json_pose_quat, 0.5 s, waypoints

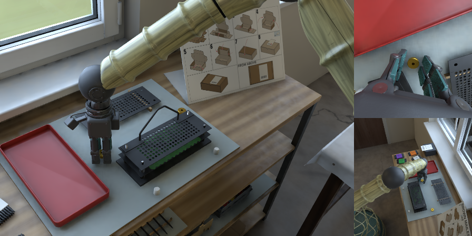R 796 -100 31, 0 -1 -100, 65 -76 0, 40. Base. Camera 283 406 798, 37 -65 -66, -82 -57 9
{"arm": {"position": [0.796, -0.100, 0.031], "rotation": [0.002, 0.939, 0.345, -0.003], "gripper": 0.040}, "base": [0.000, 0.000, 0.000]}

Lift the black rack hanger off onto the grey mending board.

{"arm": {"position": [0.793, -0.106, 0.088], "rotation": [0.000, 0.990, 0.139, -0.002], "gripper": 0.037}}
